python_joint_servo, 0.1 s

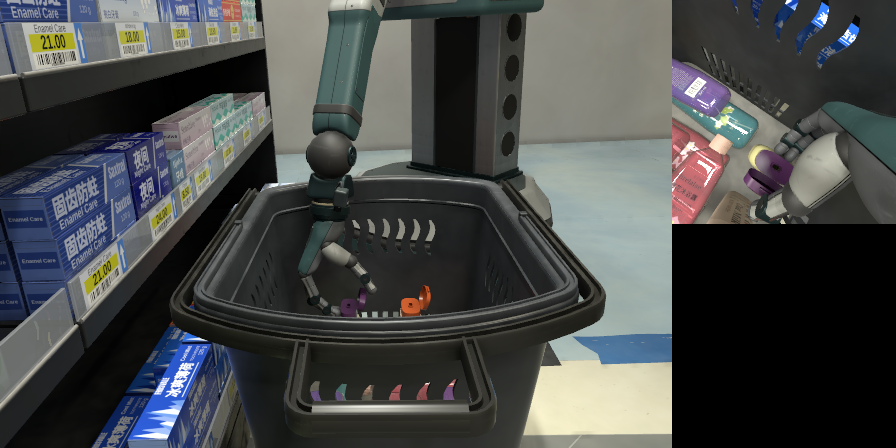R joints -23 99 50 20 75, 586 268 225, -23 53 -81, 59 -59 -55, 55, tips 15 2 125, 21 71 126, 4 73 125. Torso joints 351. Camera 1119 862 648, -62 -71 -34, -74 67 -5
arm.servo_j([-0.409, 1.736, 0.878, 0.342, 1.316])
arm.gripper.move(0.055)
arm.move_thumb(0.015, 0.002, 0.125)
arm.move_index(0.021, 0.071, 0.126)
arm.move_middle(0.004, 0.073, 0.125)
torso.move(0.351)

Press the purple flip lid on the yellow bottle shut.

arm.servo_j([-0.404, 1.726, 0.885, 0.344, 1.311])
arm.gripper.move(0.052)
arm.move_index(0.021, 0.066, 0.126)
arm.move_middle(0.004, 0.068, 0.125)
